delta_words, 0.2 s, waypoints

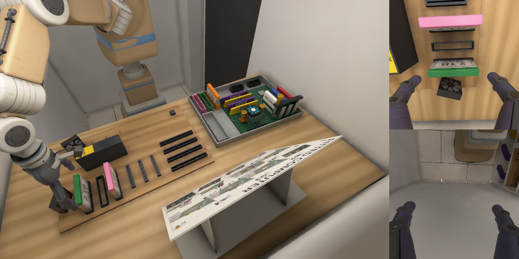R -847 222 1015, 0 100 0, 44 0 -90, 126, tips 0 -74 146, 0 74 147. L -360 491 218, 0 100 0, 45 0 -89, 113, tips 0 65 146, 0 -64 146. Base. Camera 602, -2 76 64, 100 3 0

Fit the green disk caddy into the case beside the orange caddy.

R right 0 L down 10 away 1 open 1i500500500 B500500500
